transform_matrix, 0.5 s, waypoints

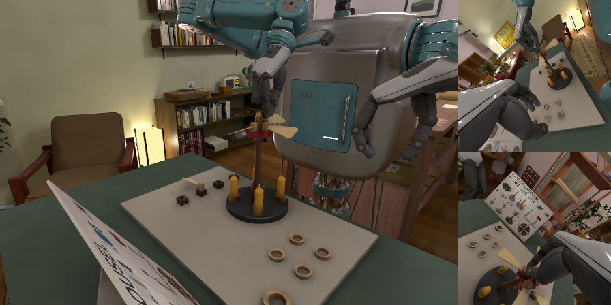R 389 22 255, 0 0 -100, 100 8 0, 0, tips 15 39 124, 17 51 125, 7 43 68. L 403 270 235, 0 0 -100, -42 91 0, 36, tips 15 -21 124, 24 -72 125, 7 -72 125. Base. Camera 842 393 382, -63 -69 -36, -74 68 -2
right matrix: -0.076 0.997 0.000 0.389 0.997 0.076 0.001 0.022 0.001 0.001 -1.000 0.255; gripper: 0.000; thumb: 0.015 0.039 0.124; index: 0.017 0.051 0.125; middle: 0.007 0.043 0.068
left matrix: -0.907 -0.422 0.000 0.403 -0.422 0.907 0.000 0.270 0.000 0.000 -1.000 0.235; gripper: 0.036; thumb: 0.015 -0.021 0.124; index: 0.024 -0.072 0.125; middle: 0.007 -0.072 0.125
base: 0.000 0.000 0.000

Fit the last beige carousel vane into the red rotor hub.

right matrix: -0.076 0.997 0.000 0.389 0.997 0.076 0.000 0.022 0.000 0.000 -1.000 0.255; gripper: 0.019; thumb: 0.015 0.023 0.124; index: 0.015 0.071 0.126; middle: 0.007 0.043 0.074
left matrix: -0.907 -0.422 0.000 0.404 -0.422 0.907 0.000 0.270 0.000 0.000 -1.000 0.234; gripper: 0.037; index: 0.024 -0.072 0.126
